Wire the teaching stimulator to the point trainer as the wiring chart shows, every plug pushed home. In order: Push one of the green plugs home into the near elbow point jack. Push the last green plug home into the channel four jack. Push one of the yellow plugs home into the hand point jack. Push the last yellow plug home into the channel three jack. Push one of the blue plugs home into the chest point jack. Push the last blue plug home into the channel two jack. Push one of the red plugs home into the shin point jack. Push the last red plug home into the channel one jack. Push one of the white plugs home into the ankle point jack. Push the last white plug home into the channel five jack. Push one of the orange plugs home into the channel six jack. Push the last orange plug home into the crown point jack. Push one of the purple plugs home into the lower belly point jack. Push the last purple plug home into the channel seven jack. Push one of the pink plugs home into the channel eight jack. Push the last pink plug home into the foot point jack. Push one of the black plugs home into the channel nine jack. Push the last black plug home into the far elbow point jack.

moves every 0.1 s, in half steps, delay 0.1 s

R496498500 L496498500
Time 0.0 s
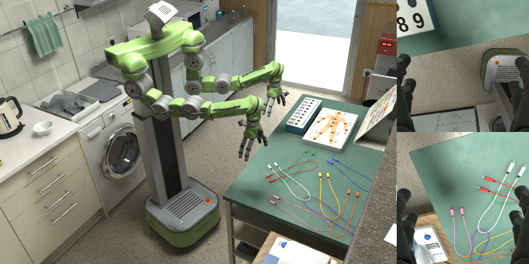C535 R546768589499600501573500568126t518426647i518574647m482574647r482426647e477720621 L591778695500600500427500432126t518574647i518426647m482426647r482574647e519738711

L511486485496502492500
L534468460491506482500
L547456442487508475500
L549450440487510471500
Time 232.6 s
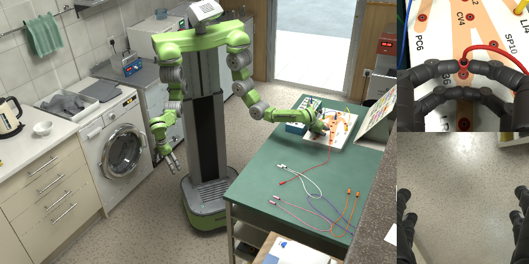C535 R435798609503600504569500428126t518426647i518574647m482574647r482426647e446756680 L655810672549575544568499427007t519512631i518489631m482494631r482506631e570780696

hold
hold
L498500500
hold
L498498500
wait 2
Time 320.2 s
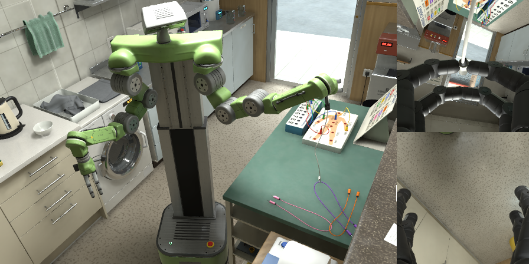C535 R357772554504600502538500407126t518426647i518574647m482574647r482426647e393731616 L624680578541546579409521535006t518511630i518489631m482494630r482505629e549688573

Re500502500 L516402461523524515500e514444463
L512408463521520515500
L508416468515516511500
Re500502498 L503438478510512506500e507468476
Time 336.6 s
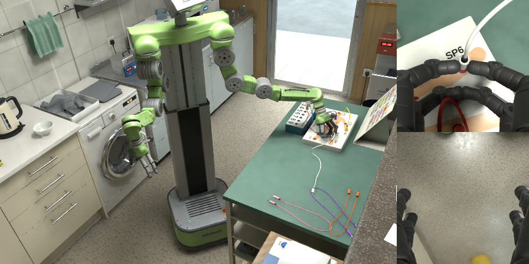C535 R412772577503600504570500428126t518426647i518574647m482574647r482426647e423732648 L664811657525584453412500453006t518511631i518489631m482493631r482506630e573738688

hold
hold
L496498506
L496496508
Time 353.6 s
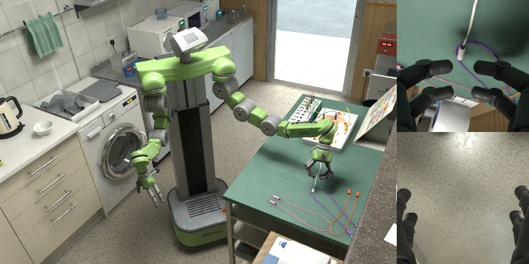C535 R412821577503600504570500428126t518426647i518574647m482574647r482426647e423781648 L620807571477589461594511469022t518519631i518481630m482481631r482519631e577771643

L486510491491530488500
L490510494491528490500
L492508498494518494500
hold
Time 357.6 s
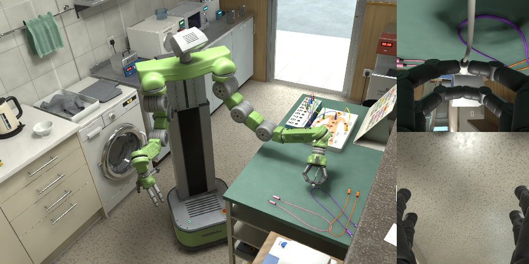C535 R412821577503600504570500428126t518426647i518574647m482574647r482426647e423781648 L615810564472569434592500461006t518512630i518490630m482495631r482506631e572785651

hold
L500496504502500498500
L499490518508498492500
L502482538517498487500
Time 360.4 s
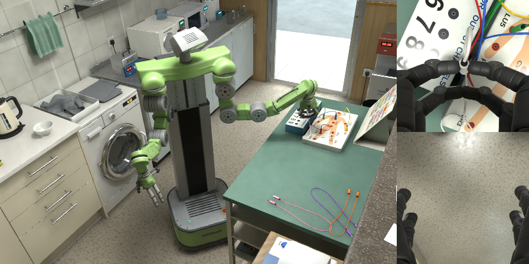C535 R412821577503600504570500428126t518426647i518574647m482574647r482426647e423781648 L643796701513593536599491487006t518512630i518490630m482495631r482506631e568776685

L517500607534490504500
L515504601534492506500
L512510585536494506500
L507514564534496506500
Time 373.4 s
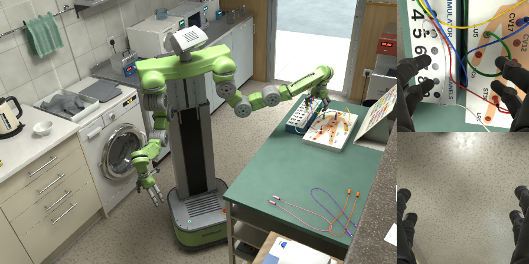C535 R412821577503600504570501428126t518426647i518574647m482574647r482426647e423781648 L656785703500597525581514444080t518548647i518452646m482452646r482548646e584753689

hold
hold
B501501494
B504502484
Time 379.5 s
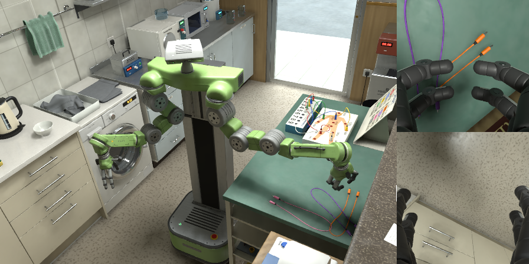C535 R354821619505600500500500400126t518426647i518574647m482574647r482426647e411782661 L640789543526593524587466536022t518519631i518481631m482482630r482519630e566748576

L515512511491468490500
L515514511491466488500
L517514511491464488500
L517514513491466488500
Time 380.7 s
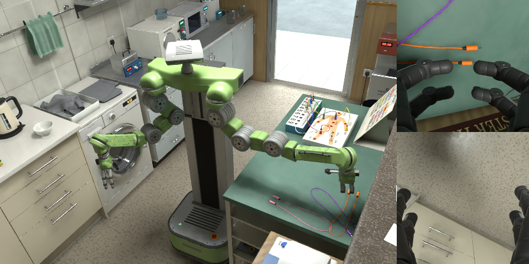C535 R354821619505600500500500400126t518426647i518574647m482574647r482426647e411781661 L651799549530591528525464590022t518519631i518481631m482482630r482519630e571752578

L509514512489466487500e504506504
Re500498500 L507514512491466488500e504508502
L507512512491466488500
L507510510489466485500
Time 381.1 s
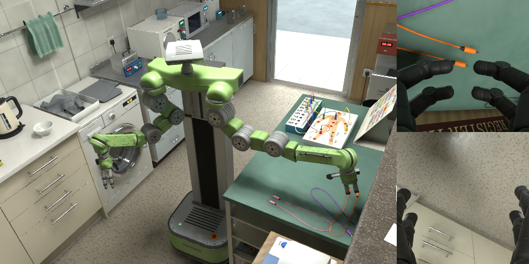C535 R354821619505600500500500400126t518426647i518574647m482574647r482426647e411781661 L653803552531591529497471596022t518519631i518481631m482482630r482519630e571754579

L505510510489466485500
L505510510489468487500
L503510510489468487500
L501510512491466488500
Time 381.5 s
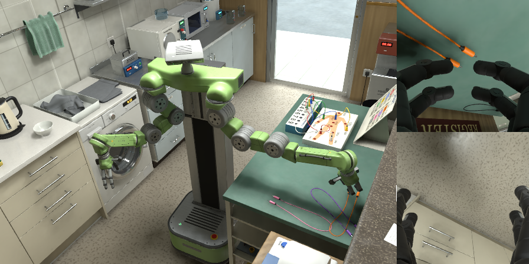C535 R354821619505600500500500400126t518426647i518574647m482574647r482426647e411781661 L655805553533590529470481593022t518519631i518481631m482482630r482519630e571756580

L501508510489466487500
L502508508489466485500
L500510510489468485500
L498512510489468487500
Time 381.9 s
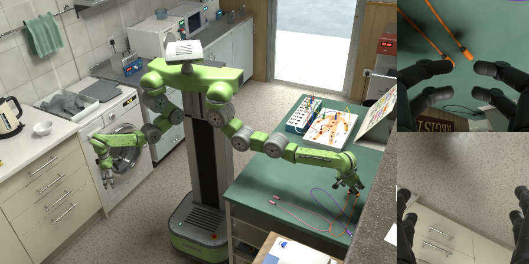C535 R354821619505600500500500400126t518426647i518574647m482574647r482426647e411781661 L655808555534589531445493583022t518519631i518481631m482482630r482519630e570757581

L500508506493476490500
L500502504496490496500
hold
L498498502500500500500
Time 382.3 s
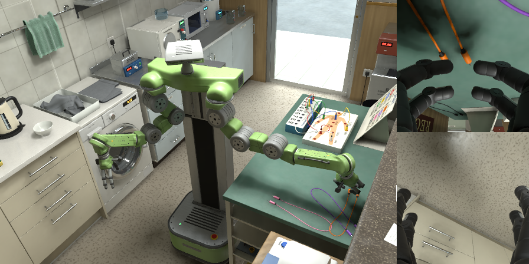C535 R354821619505600500500500400126t518426647i518574647m482574647r482426647e411781661 L655810556535588531434500575022t518519631i518481631m482482630r482519630e570758581

L498498502
hold
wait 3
L498498500
hold
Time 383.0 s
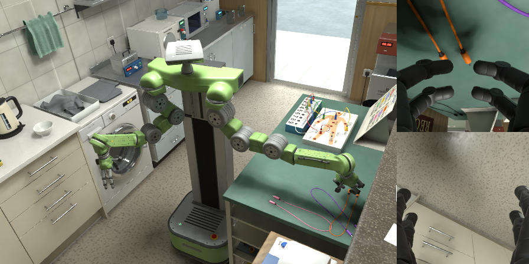C535 R354821619505600500500500400126t518426647i518574647m482574647r482426647e411781661 L655810556535588531434500575022t518519631i518481631m482482630r482519630e570758581

hold
hold
L506514506506498492500
L511528511515496485500
L510532508519496481500
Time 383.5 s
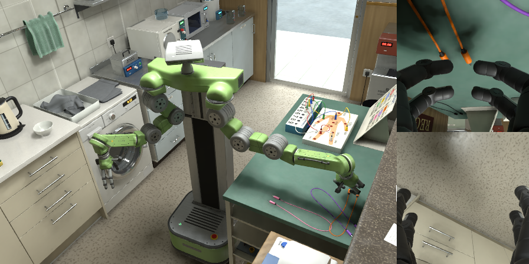C535 R354821619505600500500500400126t518426647i518574647m482574647r482426647e411781661 L656812557538586535433500574022t518519631i518481631m482482630r482519630e570760579

L508532506519498479500
L504534504519498477500
L502530504517496479500
L505518514511498487500
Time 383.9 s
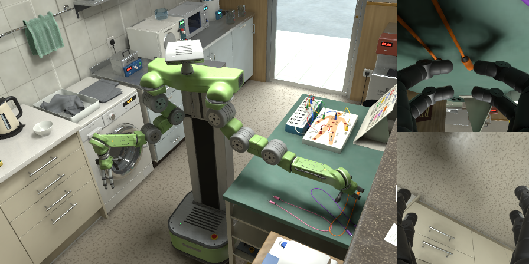C535 R354821619505600500500500400126t518426647i518574647m482574647r482426647e411781661 L658819558549573547431500572022t518519631i518481631m482482630r482519630e568766576

L511504525504500494500
L513504529
L513506525
L507506516
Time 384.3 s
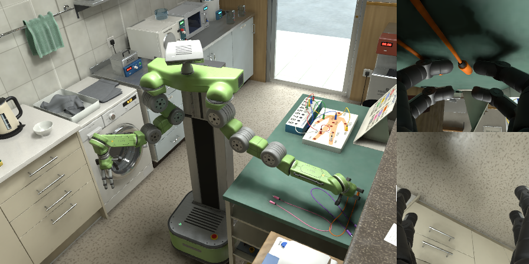C535 R354821619505600500500500400126t518426647i518574647m482574647r482426647e411781661 L661821563552569550430500572021t518519630i518481630m482482630r482519630e568767578

hold
hold
Lt500499500
Lt500495500i500504500m500505500r500495500
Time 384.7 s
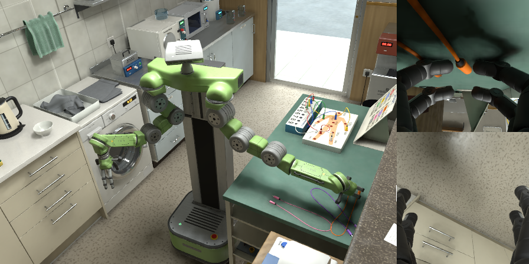C535 R354821619505600500500500400126t518426647i518574647m482574647r482426647e411781661 L662821563552569550430501572021t518518630i518481630m482482630r482519630e568768578

hold
Lm500505500
Lt500498501i500504501m500505500r500495500
Lt500498501i500504501m500505500r500495500
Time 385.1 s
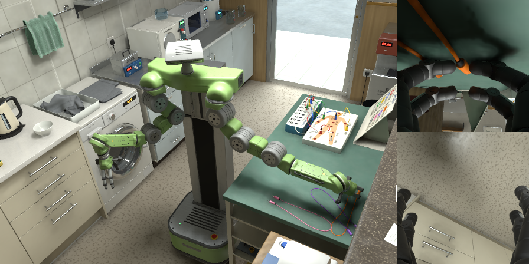C535 R354821619505600500500500400126t518426647i518574647m482574647r482426647e411781661 L662821563552569550430501572012t518513630i518485630m482487630r482514630e568768578

Lt500497500m500505500
Lt500502500i500500501m500505500r500495500
Lt500502500i500499500m500505500r500495500
Lm500505500r500495500
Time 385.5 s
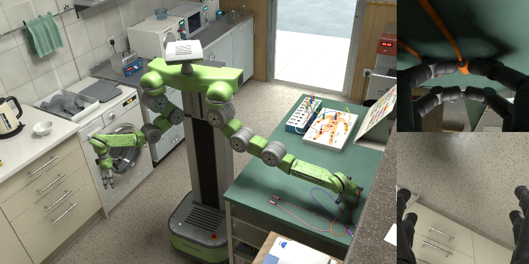C535 R354821619505600500500500400126t518426647i518574647m482574647r482426647e411781661 L662821563552569550430501572010t518513630i518487630m482492631r482509630e568768578

Lm500505500r500495500
Lm500506500r500495500
Lr500494499
Lt500500501m500503498r500495498
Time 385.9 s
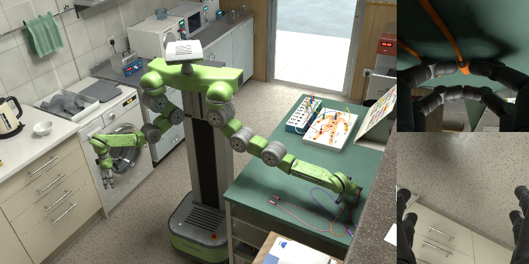C535 R354821619505600500500500400126t518426647i518574647m482574647r482426647e411781661 L662821563552569550430501572011t518513630i518486630m482495633r482507633e568768578

Lt500495499i500506498m500509494r500491494
Lt500492496i500512494m500514489r500486490
Lt500490494i500515491m500518486r500483487
L498498502t500491495i500513493m500518488
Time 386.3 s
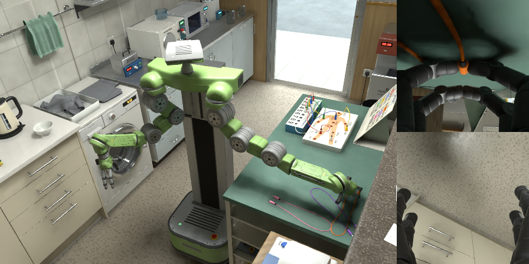C535 R354821619505600500500500400126t518426647i518574647m482574647r482426647e411781661 L662821564552569550430500572007t518512630i518489629m482495631r482506631e568768578

L498490502t500490495i500514493
L498480502t500492496i500511494m500515490r500485491
L500468502t500495498i500507497m500511494r500490495
L498460502t500496498i500506497m500509495r500491495
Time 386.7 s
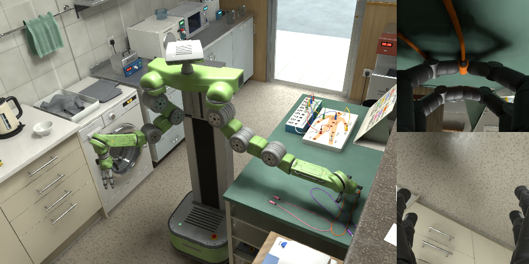C535 R354821619505600500500500400126t518426647i518574647m482574647r482426647e411781661 L662818563552569550430500572007t518511630i518489630m482496631r482506631e568767579

L498452502
L498462502
L500482502
hold
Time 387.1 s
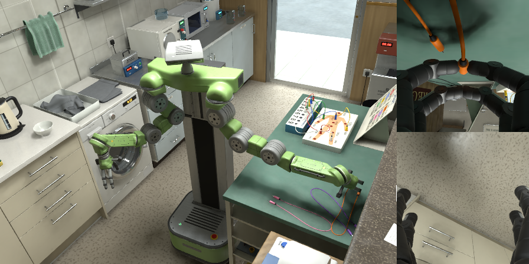C535 R354821619505600500500500400126t518426647i518574647m482574647r482426647e411781661 L662810563552570550430500572007t518511631i518489630m482495632r482506631e568765579

hold
L498494502
L498472502
L498448504500500498500
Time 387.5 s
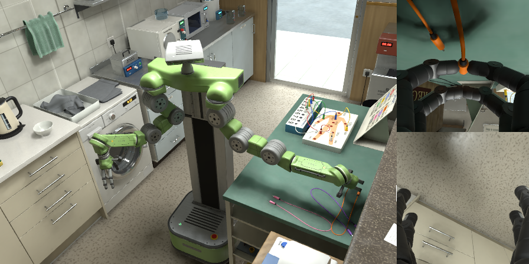C535 R354821619505600500500500400126t518426647i518574647m482574647r482426647e411781661 L662808563552569550430500572007t518511631i518489630m482495632r482506631e568765579

L496424504502498490500
L492408502507496482500
L488396501509494474500t500495497m500511494
L486392503511494471500t500494496i500508496m500512492r500488493
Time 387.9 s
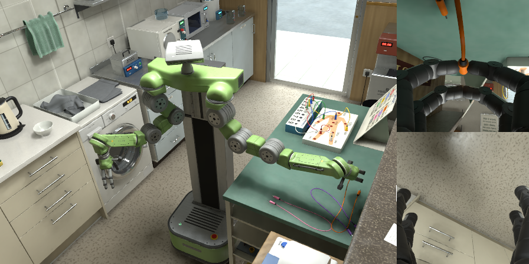C535 R354821619505600500500500400126t518426647i518574647m482574647r482426647e411781661 L660789563559560554429506570007t518511631i518489630m482495632r482506631e564763578

L484394503511492471500i500509495m500513491r500487492
L484394503511490471500t501492495i500511494m500515490r500486491
L484392501511490471500i500512493m500516489r500484490
L484394501513490473500t500490494i500514492m500518488r500483489
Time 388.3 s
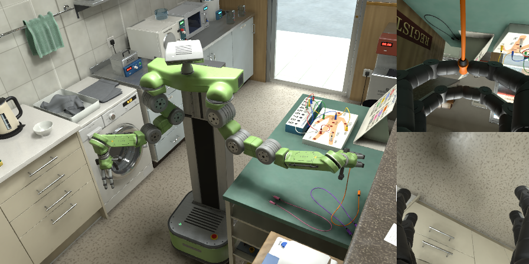C535 R354821619505600500500500400126t518426647i518574647m482574647r482426647e411781661 L657762564567539563427518566006t519511630i518489630m482495632r482506631e561761575

L482392503513490477500t500492495i500512494m500515490r500485491
L482394503513490479500t500491494i500513492m500517488r500484489
L482394503513490479500i500514492r500483489
L482392501513490481500t500490494i500515492m500518488r500482489
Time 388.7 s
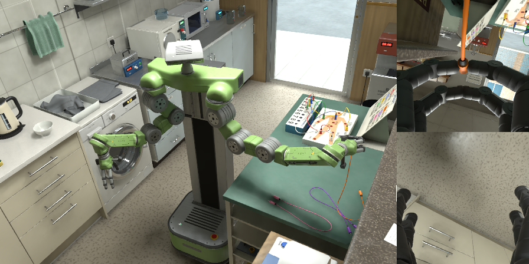C535 R354821619505600500500500400126t518426647i518574647m482574647r482426647e411781661 L653741564567524570426523563006t519511630i518489630m482496631r482506631e561754571

L480392503515490483500t499491494i500513493m500516489r500484490
L480394503515490485500t499492495i500511494m500515491r500486491
L480394501517490487500t500493496i500510495m500513492r500487493
L480392501517490489500t500495497i500506497m500510494r500490495
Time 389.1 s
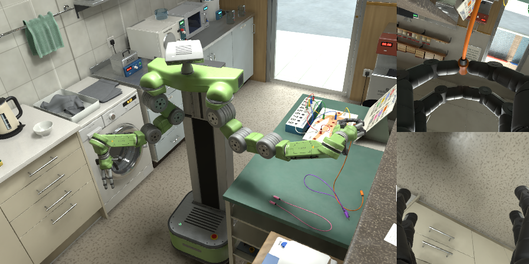C535 R354821619505600500500500400126t518426647i518574647m482574647r482426647e411781661 L649717564563508577424525560006t518511630i518489630m482495632r482506631e561743567

L482394503519490489500t500494497i500508496m500512493r500489494
L482394503520490491500t500493496i500510495m500514492r500487492
L480394501522490495500t500492495i500511494m500515490r500485491
L480394501522492495500t500491494i500513493m500517489r500484490
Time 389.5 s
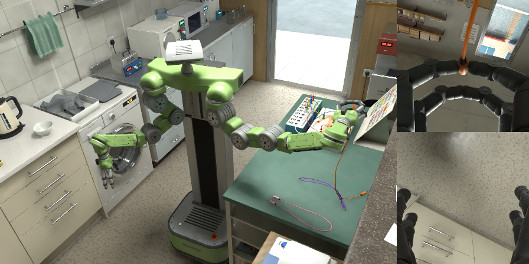C535 R354821619505600500500500400126t518426647i518574647m482574647r482426647e411781661 L645693564557493582420520557006t518511631i518489630m482495632r482506632e562730565

L480394501524492497500t500490494i500514492m500518488r500483489
L480392501528492497500t501490493i500515491m500518487r500482488e502454496
L482394501530492499500e502468496
L482396501532494502500m500518487e500470500
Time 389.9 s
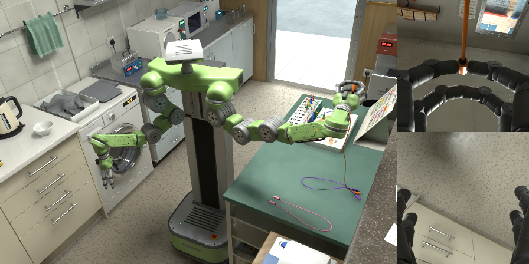C535 R354821619505600500500500400126t518426647i518574647m482574647r482426647e411781662 L640669563551475582417510555006t519511630i518489630m482496632r482506631e563719563

L484404501528496501500
L486418501522496501500
L490450503514498501500e500494500
Le504514498
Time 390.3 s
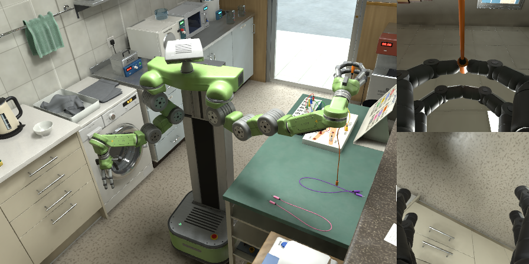C535 R354821619505600500500500400126t518426647i518574647m482574647r482426647e411781662 L637652563549463579415500553006t519511630i518489630m482496632r482506631e562712564

hold
Lt499493496i500511494m500514491r500486492
Lt499496497i501507496m500510494r500490494
Li501507496
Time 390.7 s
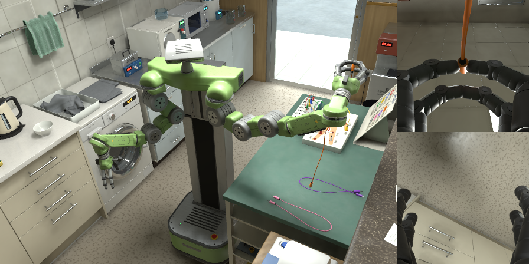C535 R354821619505600500500500400126t518426647i518574647m482574647r482426647e411781662 L638652562549462578415500553006t518511631i518489630m482495632r482506632e562714564

L498498506i501507496
L498498506
L498498506
hold
